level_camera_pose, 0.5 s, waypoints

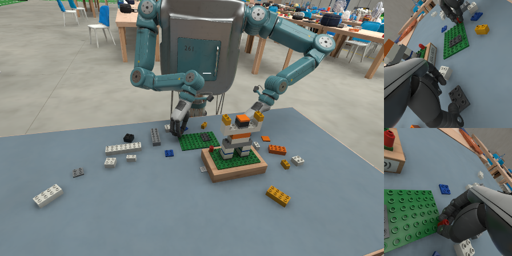R -23 499 673, 1 100 -1, -59 -1 -80, 7, tips 15 35 124, 24 56 126, 7 58 125. L 268 496 705, 0 100 0, 77 0 63, 27, tips 16 -18 106, 16 -76 108, 7 -43 74. Base. Camera 524, 3 57 82, 100 -6 0
R494625418501600499441499420007t500500500i500500500m500500500 L567624426500600500577500563027t500500500i500500500m500500500 B500500500

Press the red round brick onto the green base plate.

R494626418501600499441499420000t501512497i498493497m500495498 Lt499499500 B499500500
